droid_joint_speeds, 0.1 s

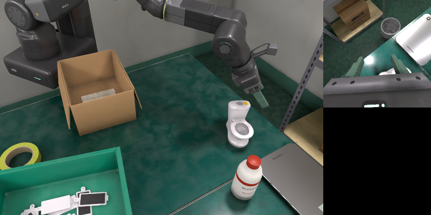R joints -93 74 21 13 51 158, 32 882 884, -20 55 -81, 94 35 0, 70. Torso joints 416. Camera 726 874 1434, -65 -31 -70, -43 90 0

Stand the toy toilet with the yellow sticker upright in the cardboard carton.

[0.00, 0.00, 0.00, 0.00, 0.00, 0.00, 0.36, 0.000]
